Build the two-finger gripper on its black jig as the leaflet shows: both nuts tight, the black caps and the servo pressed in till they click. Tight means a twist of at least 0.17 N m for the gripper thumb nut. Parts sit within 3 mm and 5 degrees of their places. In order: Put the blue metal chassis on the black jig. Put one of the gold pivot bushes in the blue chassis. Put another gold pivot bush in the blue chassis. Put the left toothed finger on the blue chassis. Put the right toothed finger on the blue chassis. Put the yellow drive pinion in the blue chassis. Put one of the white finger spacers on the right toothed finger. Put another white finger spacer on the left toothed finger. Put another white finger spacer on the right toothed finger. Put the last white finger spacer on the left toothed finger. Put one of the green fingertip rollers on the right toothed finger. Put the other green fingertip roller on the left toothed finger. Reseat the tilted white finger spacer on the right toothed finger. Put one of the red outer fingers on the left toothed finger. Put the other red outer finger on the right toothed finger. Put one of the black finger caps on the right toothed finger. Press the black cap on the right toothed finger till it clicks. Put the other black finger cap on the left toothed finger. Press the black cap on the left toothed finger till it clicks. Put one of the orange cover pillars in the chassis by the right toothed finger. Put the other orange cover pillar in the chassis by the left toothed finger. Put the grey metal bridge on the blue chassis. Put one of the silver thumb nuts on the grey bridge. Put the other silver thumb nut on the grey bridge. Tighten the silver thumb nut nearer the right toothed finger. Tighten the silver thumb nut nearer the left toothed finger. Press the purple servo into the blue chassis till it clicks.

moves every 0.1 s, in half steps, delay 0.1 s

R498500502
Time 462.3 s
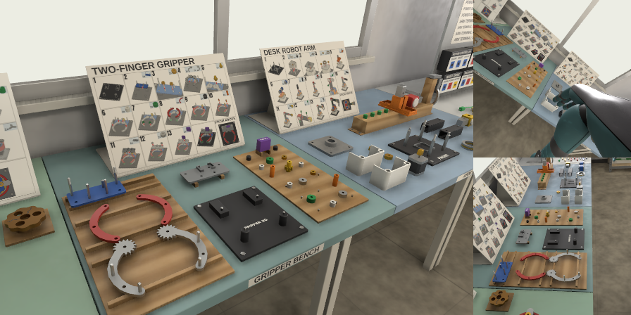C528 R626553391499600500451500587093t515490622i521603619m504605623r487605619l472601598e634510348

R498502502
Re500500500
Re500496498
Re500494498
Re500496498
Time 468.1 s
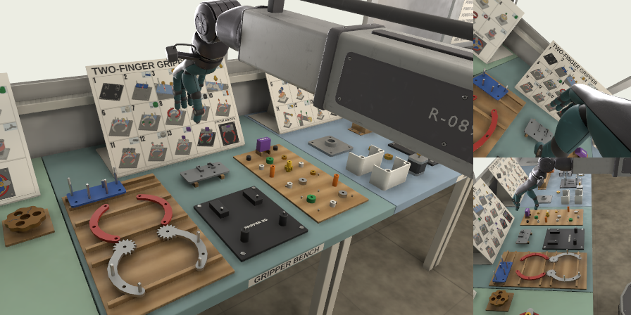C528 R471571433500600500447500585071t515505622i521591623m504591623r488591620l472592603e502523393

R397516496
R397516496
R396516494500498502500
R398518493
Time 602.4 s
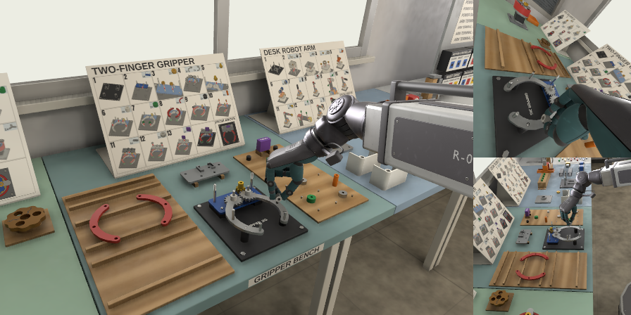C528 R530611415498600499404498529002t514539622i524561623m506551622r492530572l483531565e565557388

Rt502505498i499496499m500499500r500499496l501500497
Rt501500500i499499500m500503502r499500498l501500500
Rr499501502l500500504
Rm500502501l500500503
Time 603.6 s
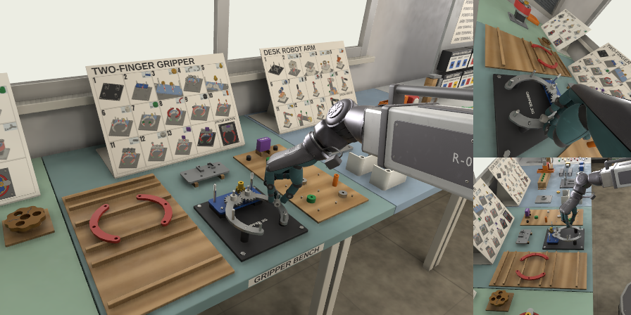C528 R530613415498600499404498529009t515536622i524565623m506555622r493529569l483531562e565557388

R501482506500502500500i500505500r499502505l500500505
R504470514500506500500i500501500r499502505l500500504
R515472536500512500500i500498500r500501503l500501504
R526480561500516498500r500500502
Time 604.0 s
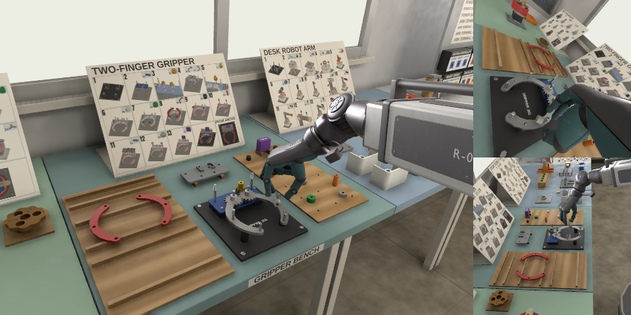C528 R530608417498600499405498532026t515528622i524571623m506567623r491531575l482531567e566553390

R533490580500518498500i500497500r500500502l500501502
R536498590500520500500l500501502
R537504594500522500500i500498500l500501502
R537506594502522498500
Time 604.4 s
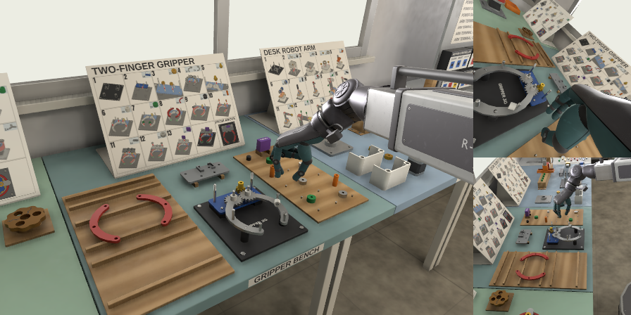C528 R538606435498600499411499546024t514528622i524568623m506567623r491531578l482532570e571553405

R538506592502522498500
R538506592500524500500
R538508592502524500500
R536512590502522498500
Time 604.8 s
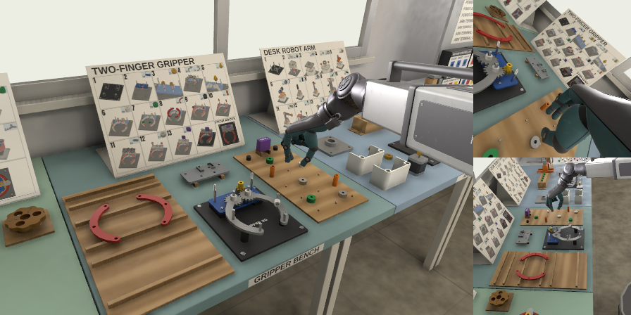C528 R546608456498600499420499560024t514528622i524567623m506567623r491531578l482532570e576554420

R533522580502520498500
R527530567502518498500
R516536542502514498500
R507536519500508500500
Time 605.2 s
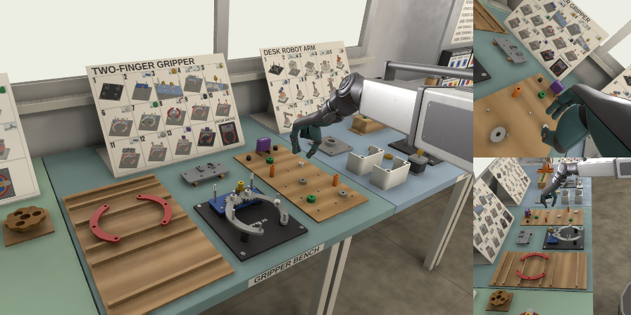C528 R553613472499600499430500571024t514528622i524567623m506567623r491531578l482532570e578559432

R503522506
R500508500
hold
hold
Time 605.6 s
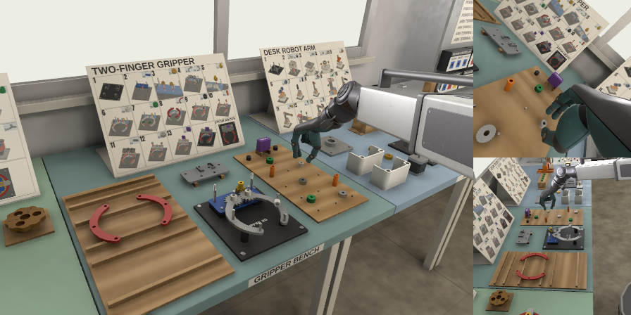C528 R553617473499600499432500573024t514528622i524567623m506567623r491531578l482532570e579562432

hold
hold
hold
R498510500
R498520500
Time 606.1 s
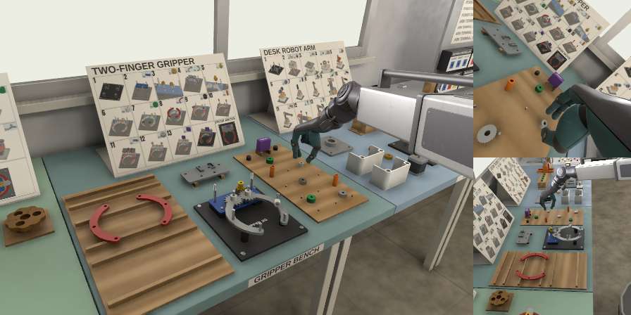C528 R553618473499600499432500573024t514528622i524567623m506567623r491531578l482532570e578563432

R500522502
R500518502
R500510500
hold
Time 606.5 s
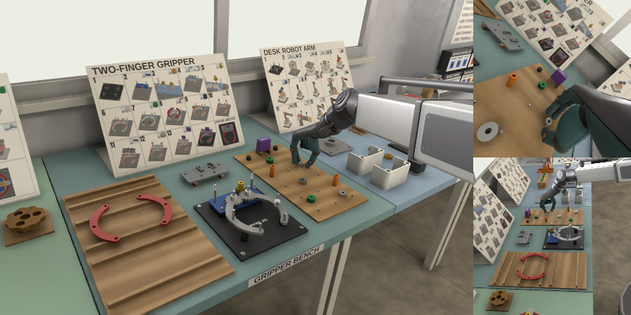C528 R553621473499600499432500573024t514528622i524567623m506567623r491531578l482532570e578566432

hold
hold
Rt501503500i500495500m500496500
Rt501505500i500494499m500495500
Ri500494499m500495500
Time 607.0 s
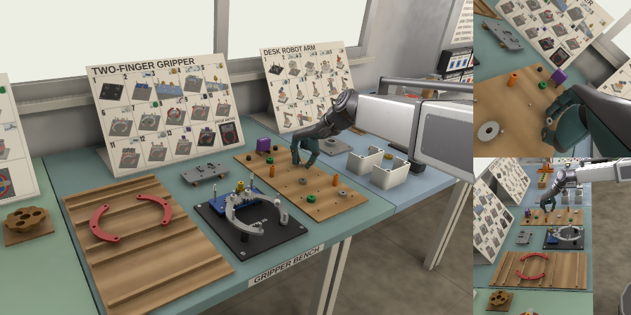C528 R553621473499600499432500573018t515530622i524563623m506563623r491531578l482532570e578566432

Rt500504500i500496499m500495500
Rt500504500m500495500
Rt500504500
Rt500504500
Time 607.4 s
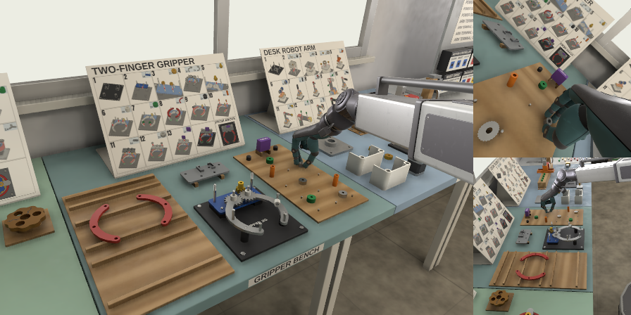C528 R553621473499600499432500573009t515535622i524560622m506558623r491531578l482532570e578566432

Rt500499500
hold
Rt500504499i500503501m500497499r500500499
Rt500510497i499501500m500495498r500499497l501500498
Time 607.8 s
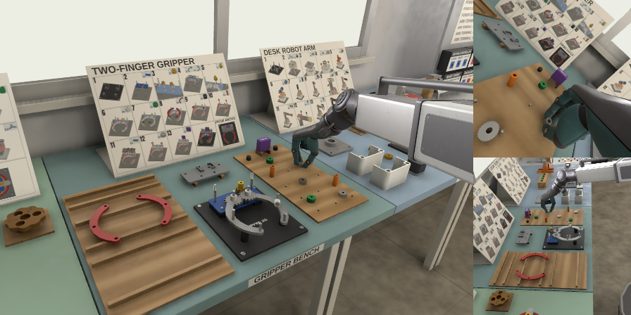C528 R553621473499600499432500573009t515535622i524561622m506557623r491531578l482532570e578566432

Rt501513495i499498499m500494497r500499496l502499496
R498492502t501508497r500499496
R498476500i499494499r500499496l502499496
R495460493500494500500t501504499i499493499r500499496l501499496
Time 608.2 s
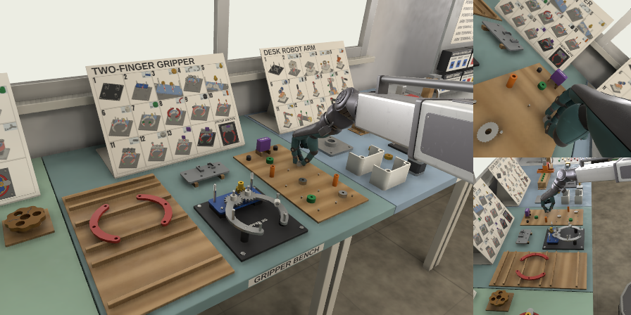C528 R553619473499600499431500573002t515541620i524564623m506552620r492530574l483531566e578564432

R487448480500488500500r500499496l501499496
R473448461500482500500i499493498r500499496l501500496
R460456443500480500500t502506498m500499500r500499496l501500497
R452468428500478500500t502508497m500498500r500499496l500500497
